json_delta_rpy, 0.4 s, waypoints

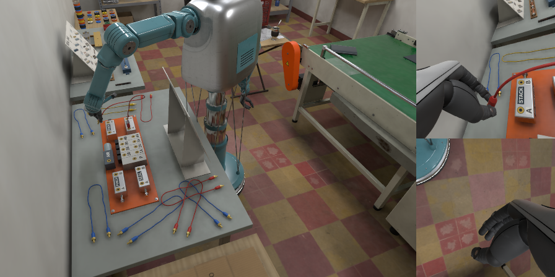R -21 -416 604, -68 -22 -70, 73 -11 -67, 25, tips 15 27 124, 21 67 125, 4 67 126. L 264 598 974, 5 -22 -97, -100 -6 -3, 2, tips 11 -34 125, 17 -58 126, 7 -45 63. Base. Camera -775 1130 1795, 44 -60 -67, -80 -60 2

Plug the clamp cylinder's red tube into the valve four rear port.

{"right": {"thumb": {"thumb_x": 0.1, "thumb_y": -0.2, "thumb_z": 0.0}, "index": {"index_x": 0.0, "index_y": 0.2, "index_z": 0.0}, "middle": {"middle_x": 0.0, "middle_y": 0.3, "middle_z": -0.7}}, "left": {"position": {"x": -29.3, "y": -14.5, "z": -33.7}, "rotation": {"roll": -15.6, "pitch": 0.2, "yaw": 16.2}, "grip": 0.00, "thumb": {"thumb_x": 2.1, "thumb_y": -9.8, "thumb_z": -3.2}, "index": {"index_x": 0.3, "index_y": 8.7, "index_z": -2.5}, "middle": {"middle_x": -0.1, "middle_y": 0.0, "middle_z": 0.2}}}
